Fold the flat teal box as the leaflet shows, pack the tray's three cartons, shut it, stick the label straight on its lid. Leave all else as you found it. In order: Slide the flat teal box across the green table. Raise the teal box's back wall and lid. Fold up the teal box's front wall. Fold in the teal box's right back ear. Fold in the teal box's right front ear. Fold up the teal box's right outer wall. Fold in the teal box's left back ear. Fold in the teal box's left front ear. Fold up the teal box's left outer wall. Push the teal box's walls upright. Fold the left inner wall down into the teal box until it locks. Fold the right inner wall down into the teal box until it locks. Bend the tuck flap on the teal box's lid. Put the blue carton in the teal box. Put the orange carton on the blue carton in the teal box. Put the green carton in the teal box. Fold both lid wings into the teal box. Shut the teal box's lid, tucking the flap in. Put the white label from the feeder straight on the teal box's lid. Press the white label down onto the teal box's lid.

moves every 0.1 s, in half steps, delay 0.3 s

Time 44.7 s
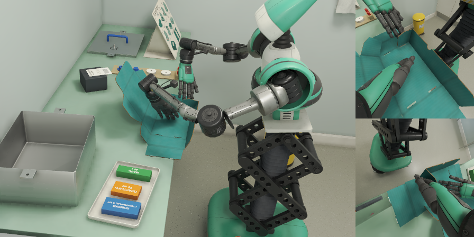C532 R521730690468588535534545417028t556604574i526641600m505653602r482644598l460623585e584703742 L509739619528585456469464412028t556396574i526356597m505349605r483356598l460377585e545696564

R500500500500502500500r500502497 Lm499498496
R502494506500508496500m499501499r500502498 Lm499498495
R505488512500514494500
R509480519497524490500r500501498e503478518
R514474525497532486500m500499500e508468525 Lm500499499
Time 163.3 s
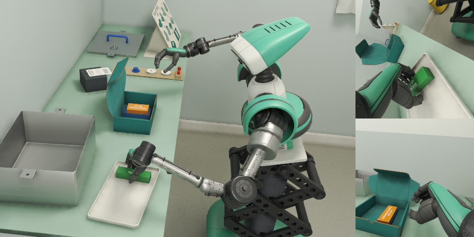C532 R496701681451571449413454520025t514527624i521567625m505567626r488568622l472569609e615677741 L478742539463593507483501402041t515481624i521425625m504425626r488424621l472422609e565723500

Lt500494499i500505499m500505499l500504500
Lt501489498i500507499m500505499
Lt501489498l500504500
Lt501489498l500504500
Lt500489498i499506499m500504499
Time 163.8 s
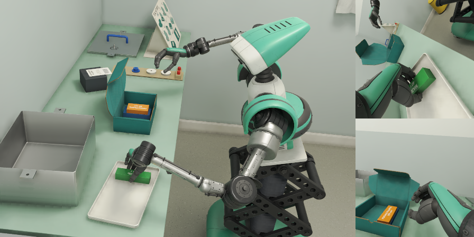C532 R496701681451571449413454520025t514527624i521567625m505567626r488568622l472569609e615677741 L478742539463593507483501402032t515477624i521430625m504430625r488431622l472430609e565723500

hold
hold
L500486500
L500468500
L499448504
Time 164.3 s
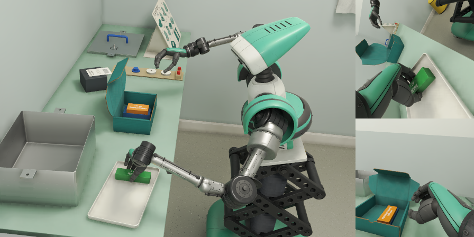C532 R496701681451571449413454520025t514527624i521567625m505567626r488568622l472569609e615677741 L478742539463593507483500402030t515476624i521431625m504431626r488431622l472434609e565723500

L499436514
L495444544500498500500e471484511
L493460576500496500500
L491472596500496500500
L492476602500496500500
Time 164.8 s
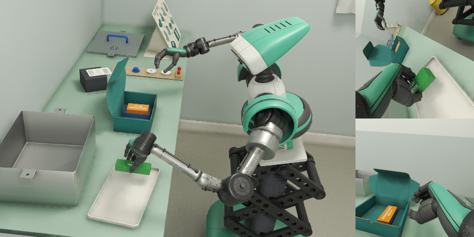C532 R496701681451571449413454520025t514527624i521567625m505567626r488568622l472569609e615677741 L478730542463593507483500401030t515476624i521431625m504431626r488432622l472434609e561720501

L492478604500494500500
L492480602502494500500
L492480602502496500500
L492480602502496500500
L492480602500496500500
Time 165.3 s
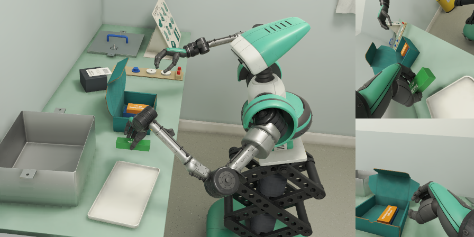C532 R496701681451571449413454520025t514527624i521567625m505567626r488568622l472569609e615677741 L475724569463593504488500401030t515476624i521431625m504431626r488432622l472434609e550721511

L492482602500496500500
L494486603
L496490603502496502500t499489498i500506499m500503499r500502499
L498494604
L498498604
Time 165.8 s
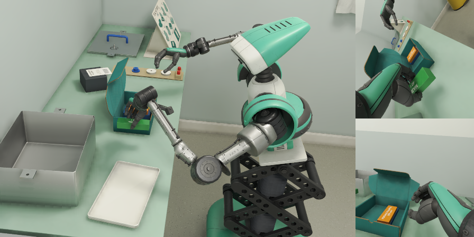C532 R496701681451571449413454520025t514527624i521567625m505567626r488568622l472569609e615677741 L473720596464593503491500400030t515476624i521431625m504431626r488432622l472434609e538720526

L498502602
L501502600
L502502582
L500500559
L500500531
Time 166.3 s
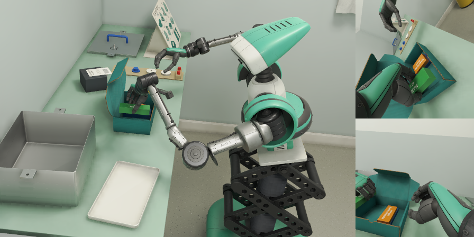C532 R496701681451571449413454520025t514527624i521567625m505567626r488568622l472569609e615677741 L472720623463593503493500400030t515476624i521431625m504431625r488432621l472434609e530718543

hold
hold
hold
L496518499
L492538500t499489497r500501500
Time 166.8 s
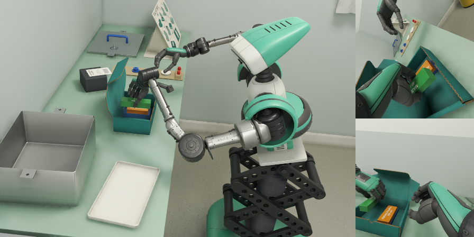C532 R496701681451571449413454520025t514527624i521567625m505567626r488568622l472569609e615677741 L472720631463593503493500400030t515476624i521431625m504431625r488432621l472434609e528717549

L494556499
L498564500
L500566500
L500562500e513522488
L500546500
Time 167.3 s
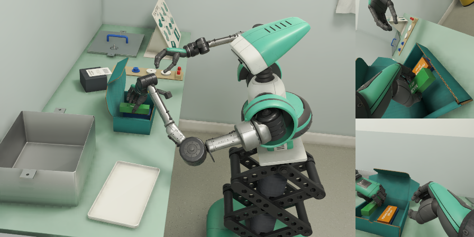C532 R496701681451571449413455520025t514527624i521567625m505567626r488568622l472569609e615677741 L471730631463593503493501400030t515476624i521431625m504431626r487431621l472434609e531722548

L500530500
L500518500
L502512498
hold
L500500500
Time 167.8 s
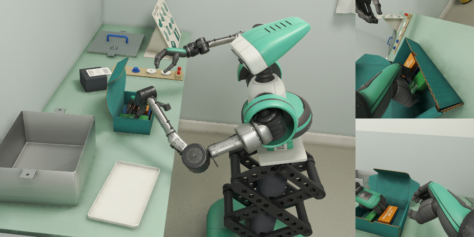C532 R496701681451571449413454520025t514527624i521567625m505567626r488568622l472569609e615677741 L470742631462593503493501400030t514476624i521431625m504431626r487431621l472434609e533726546

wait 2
Lt500492498i500504499m500502499
Lt500497500i500502500m500501500r500501500
L500496500t500501500i500499500m500499500r500499500l500499500
Lt500501500r500498500l500498500
Lt500501500i500498500m500498500r500497500l500497500
Lt500502500i500497500m500497500r500497500l500497500
